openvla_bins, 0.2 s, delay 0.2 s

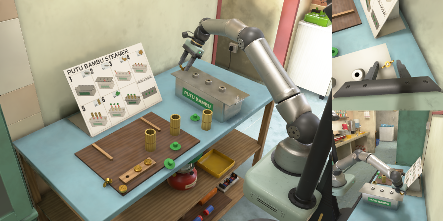R 89 -226 1664, -47 80 37, -46 -58 67, 50. Camera 896, 2 -82 -57

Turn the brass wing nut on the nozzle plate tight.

128 127 126 152 147 110 117
